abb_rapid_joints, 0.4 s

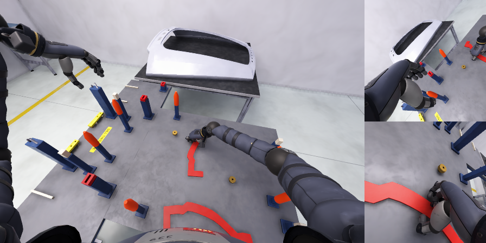R joints 47 21 -74 59 72 -42 -31, 560 -82 0, -6 -11 -99, 49 86 -12, 28, tips 16 17 107, 16 77 108, 6 44 75, -10 40 66, -21 39 60. L joints 57 52 -14 102 77 -98 -4, 536 320 488, 7 -5 -100, -82 57 -9, 62, tips 15 -9 125, 21 -86 126, 4 -85 125, -12 -86 122, -28 -88 109. Torso joints 760. Base. Head 0 50. Camera 127 0 747, 64 0 -77, 0 -100 0
T_ROB_R: MoveAbsJ [46.8,21.3,-74.4,59.5,71.6,-41.8,-30.8], vmax, fine, tool0;
T_ROB_R: g_MoveTo 28.3;
T_ROB_R: Set_thumb [15.6,17.0,106.8];
T_ROB_R: Set_index [16.1,77.0,107.5];
T_ROB_R: Set_middle [6.5,43.6,74.6];
T_ROB_R: Set_ring [-9.9,40.1,66.4];
T_ROB_R: Set_little [-21.1,38.7,59.9];
T_ROB_L: MoveAbsJ [56.7,51.8,-14.1,101.6,77.4,-97.7,-4.4], vmax, fine, tool0;
T_ROB_L: g_MoveTo 61.9;
T_ROB_L: Set_thumb [14.5,-8.5,124.7];
T_ROB_L: Set_index [21.0,-85.5,125.7];
T_ROB_L: Set_middle [4.0,-85.5,125.4];
T_ROB_L: Set_ring [-12.5,-86.2,121.6];
T_ROB_L: Set_little [-27.9,-88.3,109.0];
Set_torso [759.8];
Set_base [0.0,0.0,0.0];
Set_head [0.1,50.1];

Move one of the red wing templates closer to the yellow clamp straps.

T_ROB_R: MoveAbsJ [46.3,20.5,-74.3,57.8,72.1,-41.2,-32.2], vmax, fine, tool0;
T_ROB_R: g_MoveTo 23.1;
T_ROB_R: Set_thumb [16.6,23.0,106.8];
T_ROB_R: Set_index [16.4,71.2,108.1];
T_ROB_R: Set_middle [6.5,43.6,74.7];
T_ROB_R: Set_little [-20.9,38.8,60.0];
T_ROB_L: MoveAbsJ [56.8,51.7,-14.2,101.4,77.4,-97.7,-4.5], vmax, fine, tool0;
T_ROB_L: g_MoveTo 62.0;
T_ROB_L: Set_thumb [14.6,-8.2,124.7];
T_ROB_L: Set_index [21.0,-85.7,125.7];
T_ROB_L: Set_middle [4.0,-86.0,125.3];
T_ROB_L: Set_ring [-12.5,-86.0,121.6];
T_ROB_L: Set_little [-27.9,-88.1,109.1];
